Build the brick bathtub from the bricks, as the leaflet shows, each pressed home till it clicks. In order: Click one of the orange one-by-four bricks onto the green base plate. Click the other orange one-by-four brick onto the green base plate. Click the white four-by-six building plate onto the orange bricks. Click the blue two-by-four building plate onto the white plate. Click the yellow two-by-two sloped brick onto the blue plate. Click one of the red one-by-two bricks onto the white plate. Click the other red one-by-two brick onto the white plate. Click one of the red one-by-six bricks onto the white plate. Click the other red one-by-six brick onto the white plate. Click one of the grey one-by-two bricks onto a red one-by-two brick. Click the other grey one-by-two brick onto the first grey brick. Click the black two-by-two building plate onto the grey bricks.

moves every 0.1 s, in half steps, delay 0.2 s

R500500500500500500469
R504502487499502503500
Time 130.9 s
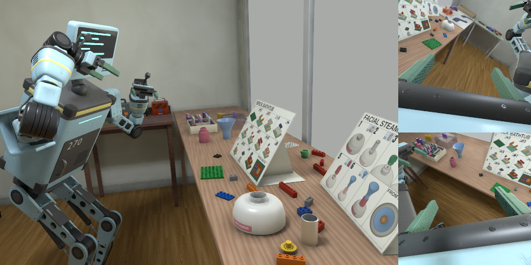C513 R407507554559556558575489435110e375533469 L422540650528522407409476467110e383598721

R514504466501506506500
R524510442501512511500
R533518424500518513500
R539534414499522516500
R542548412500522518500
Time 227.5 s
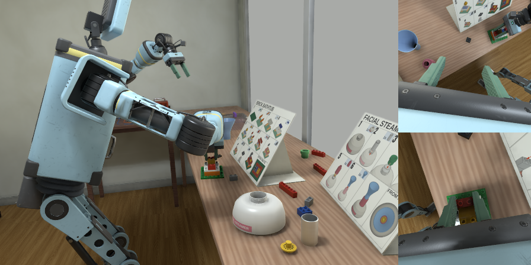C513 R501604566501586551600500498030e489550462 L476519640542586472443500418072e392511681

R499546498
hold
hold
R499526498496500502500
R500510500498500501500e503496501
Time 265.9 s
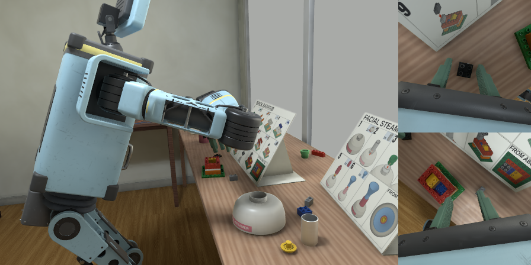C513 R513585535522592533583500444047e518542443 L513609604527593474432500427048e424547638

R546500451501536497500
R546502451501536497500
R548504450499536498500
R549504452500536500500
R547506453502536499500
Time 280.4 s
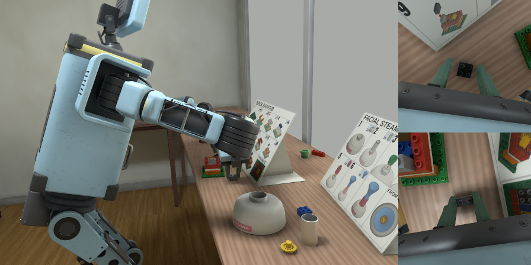C513 R520612533496593538599500511030e515545437 L513609604527593474432500427048e424547638

R470428507504506500500
R459422512503508501500
R452424521501510502500
R451444532500508500500
R455466544500508500500
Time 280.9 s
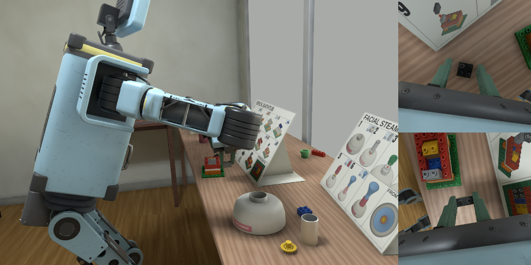C513 R514596534498592540600499507030e517539435 L513609604527593474432500427048e424547638

R462490549498508501500
R470510547496506502500
R480522535496504502500
R489522522
R496514509500502500500e500502513
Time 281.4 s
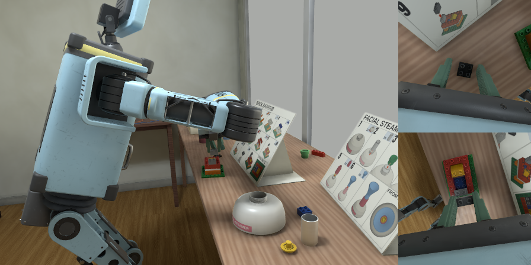C513 R503589545500592538600500500030e520539449 L513609604527593474432500427048e424547638

hold
R501500502
hold
hold
R499504498
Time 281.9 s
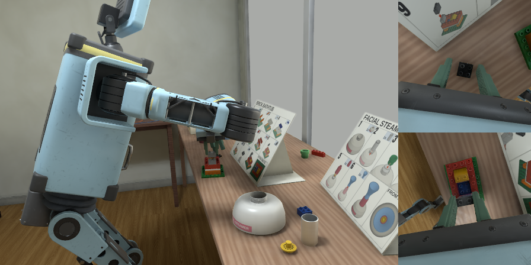C513 R501592548501593538600500498030e520540453 L513609604527593474432500427048e424547638

R499510498497498499500
R499510498
R500506500500500500500
hold
R500500500
hold
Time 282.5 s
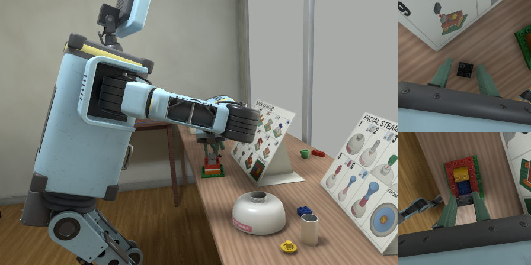C513 R501594548500593537600500499030e520541453 L513609604527593474432500427048e424547638

hold
R500504500
R500508500
R500510500
R500510500
R500510500
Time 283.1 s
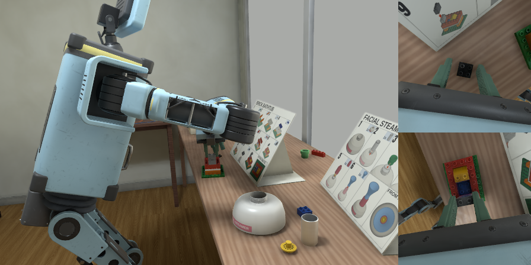C513 R501595548501593537600500498030e519541453 L513609604527593474432500427048e424547638

R500512500
R500514500
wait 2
R500506500 L499508498501502502500
R500500500 L497516495
L498522492
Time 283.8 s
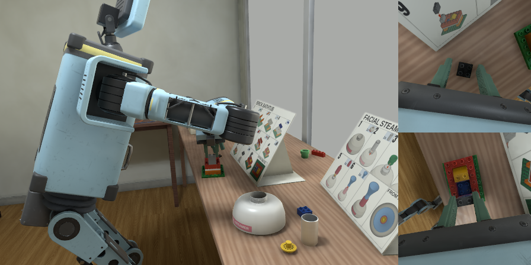C513 R501595548501593537600500499030e519542453 L513609604527593474432500427048e424548637

L498524496
L499520498
L500514500
L500508500
hold
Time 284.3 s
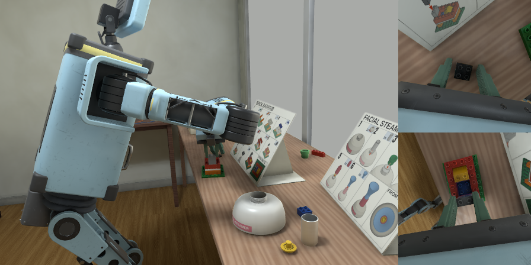C513 R501595548501593537600500498030e519542453 L512615603526593474431499428048e424550636

hold
R500500500500500500510 L500500500501500502460
R500500500500500500509 L500500500501500502460
L500500500500500500460
L500500500500500500469
